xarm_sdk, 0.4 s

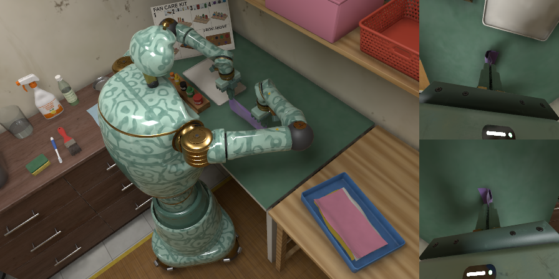R 446 -122 103, 0 7 -100, -100 0 0, 3. L 445 104 102, 1 -8 -100, 100 0 1, 3. Base. Camera -168 -833 1237, 27 56 -79, 80 -59 -14
right.set_servo_cartesian([445.5, -121.9, 103.4, -179.7, 4.2, -90.1])
right.set_gripper_position(19)
left.set_servo_cartesian([445.1, 103.8, 101.9, 179.6, 4.8, 89.9])
left.set_gripper_position(20)
base.move(0.0, 0.0, 0.0)

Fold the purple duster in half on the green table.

right.set_servo_cartesian([412.4, -122.4, 70.9, -179.8, 4.2, -90.1])
right.set_gripper_position(20)
left.set_servo_cartesian([412.0, 103.2, 70.0, 179.9, 5.2, 90.0])
left.set_gripper_position(23)
base.move(0.0, -0.1, 0.0)
